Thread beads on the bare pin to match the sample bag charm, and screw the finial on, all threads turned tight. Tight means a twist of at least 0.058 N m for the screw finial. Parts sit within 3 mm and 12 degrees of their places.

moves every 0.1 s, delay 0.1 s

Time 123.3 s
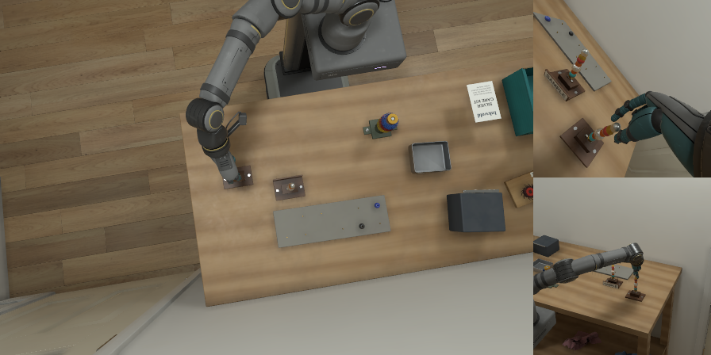C583 R477719280500600500527500404001t502530605i523549606m506538558e506673372

Rt508505500i496493499
Rt508505499
Ri497493497
Rt508506498i496493497
hold
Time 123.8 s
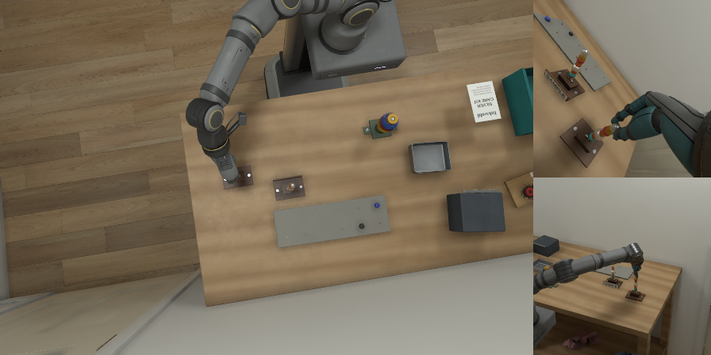C583 R477719280500600500527500404000t506531606i520547607m506538558e506673372

Rt508508497i496493497
Rt508509497i497492497
Rt508510497
hold
Rt503500500i499502500
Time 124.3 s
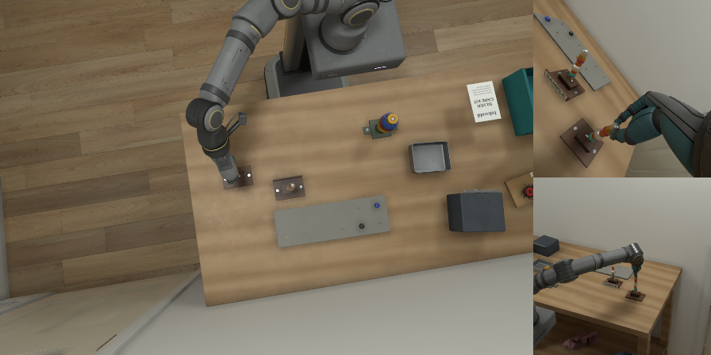C583 R477719280500600500527500404003t511528605i514549606m506538558e506673372

Rt501497500i498505500
Rt501496500i499505500
Rt497497500i502503500
Rt492500500i507500500
Rt489503500i510497500
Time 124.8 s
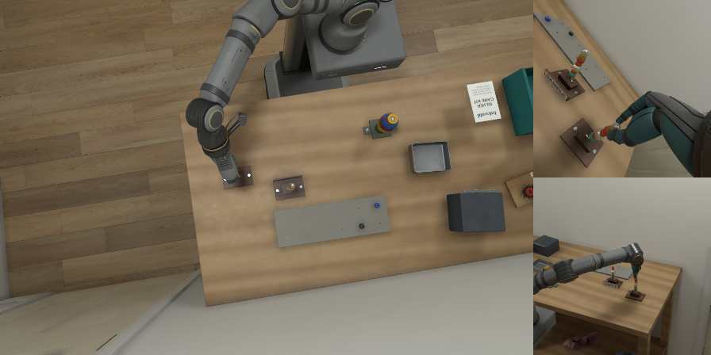C583 R477719280500600500527500404009t513525606i513554606m506538558e506673372

Rt490505499i509495499
Rt496507499i504494499
Rt503509499i499492499
Rt507510499i495490498
Rt509506499
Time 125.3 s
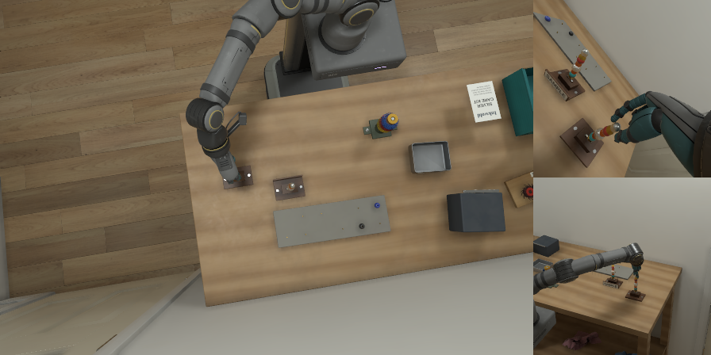C583 R477719280500600500527500404000t503531605i523548606m506538558e506673372

hold
Rt508505499i497494498
Ri497493498
Rt508507498i496493497
Ri496492497
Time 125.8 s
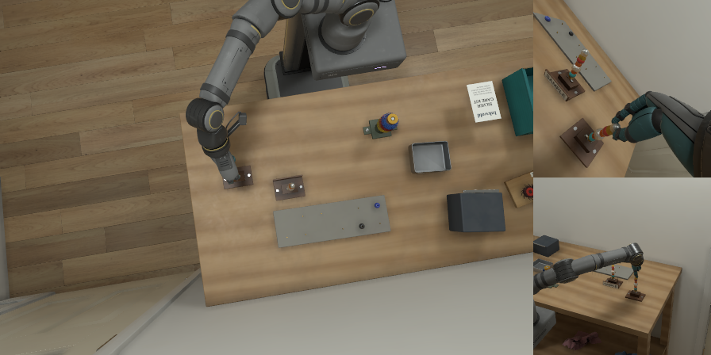C583 R477719280500600500527500404000t507531605i520548607m506538558e506673372

Rt508508497
Rt507510497i497492497
Rt507511497
Rt503501500i498501500
Rt502498500i500503500
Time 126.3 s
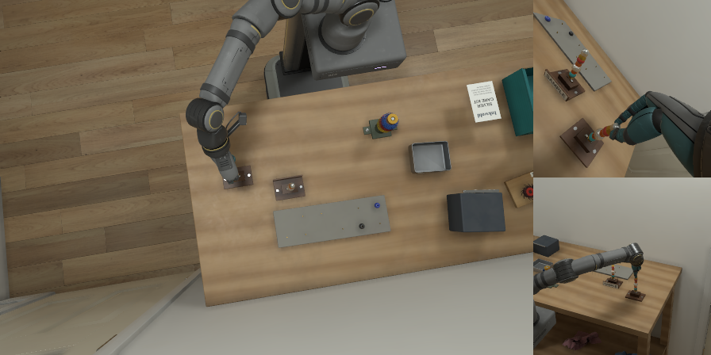C583 R477719280500600500527500404003t512528605i513549606m506538558e506673372

Rt501496500i500505500
Rt499497499i501503499
Rt494498500i505502500
Rt490502500i509498500
Rt489505500i510496500
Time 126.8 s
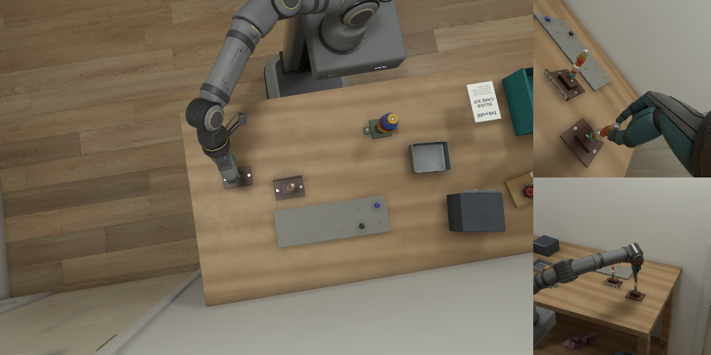C583 R477719280500600500527500404009t512525605i514554606m506538558e506673372

Rt493506500i506494500
Rt500508499i500493499
Rt506510499i496490498
Rt509510498i495490497
Rt508505499i496493498
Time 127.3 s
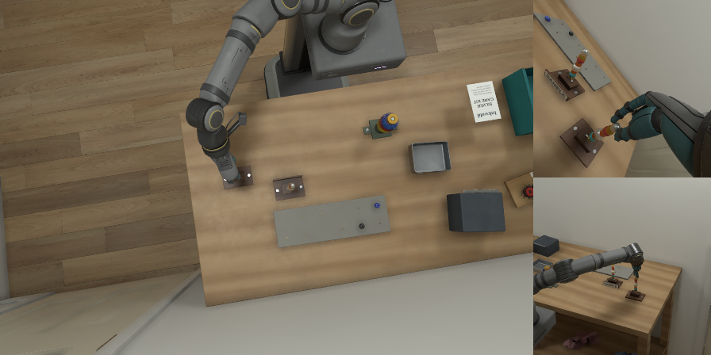C583 R477719280500600500527500404000t504532605i522547606m506538558e506673372

Rt508505499
Ri497494498
Rt508507498i497493497
Ri496493497
Rt508508497
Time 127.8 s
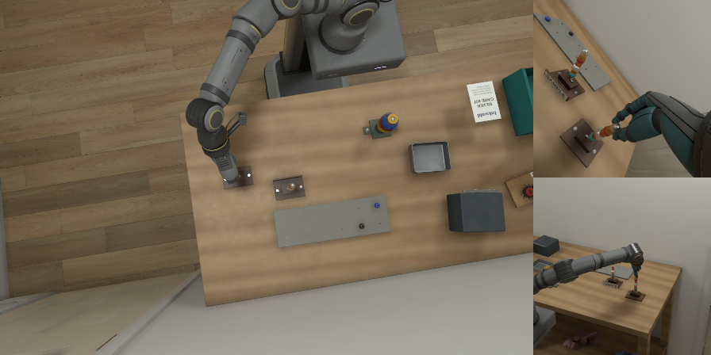C583 R477719280500600500527500404000t507530605i519548607m506538558e506673372

Rt508509497i497492497
hold
hold
Rt502499500i499502500
Rt501496500i499505500
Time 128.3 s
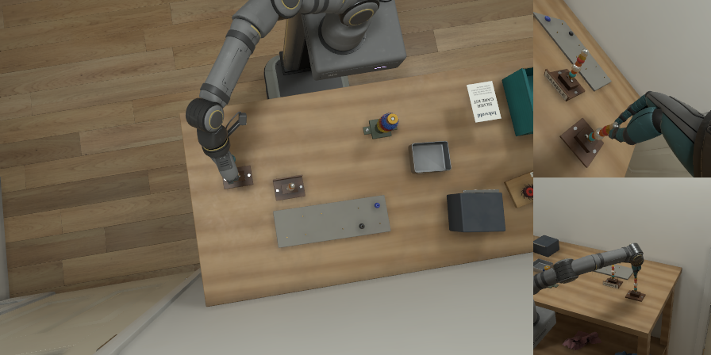C583 R477719280500600500527500404003t513528605i514550606m506538558e506673372

Rt500496500
Rt496497500i503502500
Rt491500500i507499500
Rt488504500i510496500
Rt491506500i508495500
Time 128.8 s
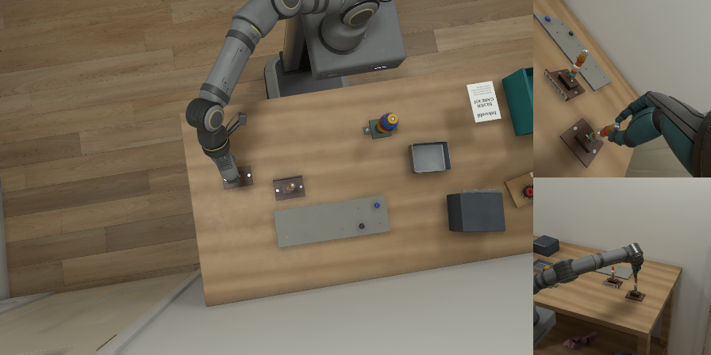C583 R477719280500600500527500404009t510524606i516554606m506538558e506673372

Rt497507499i503494499
Rt505509499i498491498
Rt508510498i495490497
Rt509506499i496493498
Ri496494498
